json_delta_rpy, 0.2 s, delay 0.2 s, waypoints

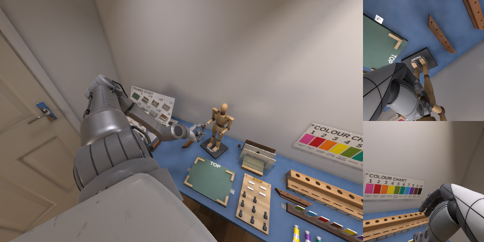R 596 -200 332, 47 23 -85, 87 -30 40, 42, tips 14 21 134, 26 79 135, 7 80 135, -11 44 71. L 521 480 235, 99 15 8, -11 26 96, 5, tips 16 -36 134, 17 -66 135, 7 -48 68, -11 -46 60. Base. Head 57 42. Camera 100 71 803, 40 62 -67, 84 -55 0

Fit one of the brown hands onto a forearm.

{"right": {"position": {"x": -0.5, "y": 0.0, "z": 0.2}, "rotation": {"roll": 0.1, "pitch": 0.0, "yaw": 0.0}, "thumb": {"thumb_x": -0.2, "thumb_y": 0.8, "thumb_z": -0.6}, "index": {"index_x": 0.7, "index_y": 0.5, "index_z": 0.0}, "middle": {"middle_x": 0.0, "middle_y": 0.3, "middle_z": 0.0}, "ring": {"ring_x": -0.5, "ring_y": 0.0, "ring_z": -0.6}}, "left": {"position": {"x": 4.5, "y": -0.4, "z": 2.5}, "grip": 0.00, "thumb": {"thumb_x": 0.0, "thumb_y": -11.0, "thumb_z": -3.2}, "index": {"index_x": 1.5, "index_y": 10.2, "index_z": -3.6}, "ring": {"ring_x": 0.1, "ring_y": 1.5, "ring_z": 1.0}}, "base": {"forward": 0.1, "left": -0.1, "turn_left": 0.0}}
